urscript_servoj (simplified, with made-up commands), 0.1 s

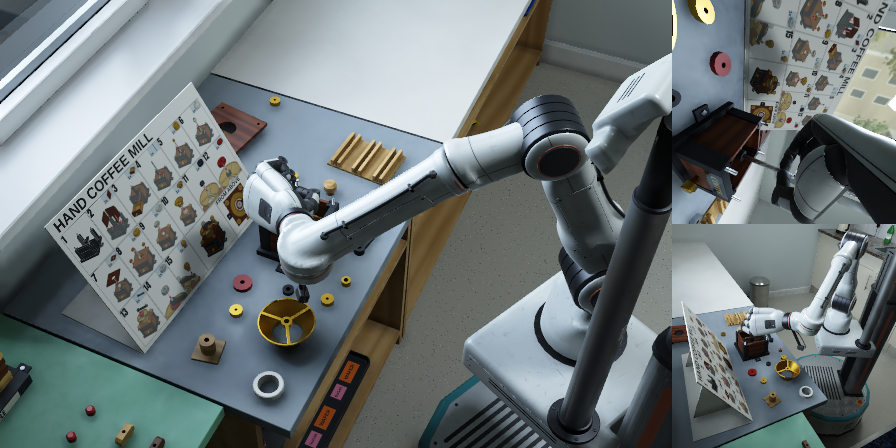R joints -58 18 107 -105 88 20, 547 284 156, 41 -83 -39, 90 45 0, 0, tips 24 53 155, 26 75 157, 9 64 89, -15 60 80, -31 59 73. Torso joints 346. Base. Camera -440 980 1389, 52 -42 -74, -63 -78 -1
servoj([-1.0153, 0.3056, 1.8703, -1.8253, 1.5320, 0.3541])
rq_move(255)
set_thumb([0.024, 0.053, 0.155])
set_index([0.026, 0.075, 0.157])
set_middle([0.009, 0.064, 0.089])
set_ring([-0.015, 0.060, 0.080])
set_little([-0.031, 0.059, 0.073])
set_torso([0.346])
set_base([0.000, 0.000, 0.0000])

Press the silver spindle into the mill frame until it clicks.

servoj([-1.0156, 0.3091, 1.8720, -1.8257, 1.5306, 0.3600])
set_thumb([0.026, 0.074, 0.143])
set_index([0.030, 0.056, 0.145])
set_middle([0.009, 0.064, 0.091])
set_ring([-0.015, 0.060, 0.081])
set_little([-0.030, 0.059, 0.073])
